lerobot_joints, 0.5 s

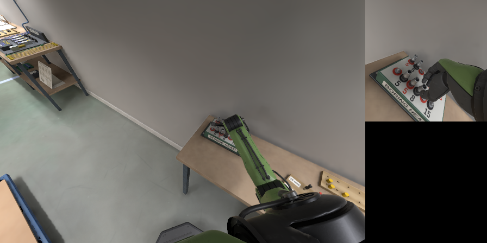R joints 10 29 94 -76 41, 519 -415 107, -1 -9 -100, 76 -65 5, 19, tips 15 30 124, 24 64 125, 6 64 125, -10 41 64. Torso joints 823. Base. Head -17 49. Camera 125 -23 755, 63 -20 -75, -30 -96 0
{"j1.pos": 9.9, "j2.pos": 29.2, "j3.pos": 93.5, "j4.pos": -75.5, "j5.pos": 41.4, "grip.pos": 20, "thumb_x.pos": 15.5, "thumb_y.pos": 29.9, "thumb_z.pos": 124.4, "index_x.pos": 23.8, "index_y.pos": 63.9, "index_z.pos": 125.5, "middle_x.pos": 6.1, "middle_y.pos": 63.7, "middle_z.pos": 125.3, "ring_x.pos": -9.9, "ring_y.pos": 40.8, "ring_z.pos": 63.9, "t1.pos": 822.7, "forward.pos": 0.0, "left.pos": 0.0, "turn_left.pos": 0.0, "pan.pos": -17.2, "tilt.pos": 48.7}

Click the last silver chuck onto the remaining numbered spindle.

{"j1.pos": 19.4, "j2.pos": 28.5, "j3.pos": 86.8, "j4.pos": -78.5, "j5.pos": 41.0, "grip.pos": 20, "thumb_x.pos": 14.6, "thumb_y.pos": 30.0, "thumb_z.pos": 124.5, "index_x.pos": 23.8, "index_y.pos": 63.7, "index_z.pos": 125.4, "middle_x.pos": 6.0, "middle_y.pos": 63.7, "middle_z.pos": 125.3, "ring_x.pos": -9.9, "ring_y.pos": 40.4, "ring_z.pos": 65.8, "t1.pos": 822.7, "forward.pos": 0.0, "left.pos": 0.0, "turn_left.pos": 0.0, "pan.pos": -17.0, "tilt.pos": 48.7}
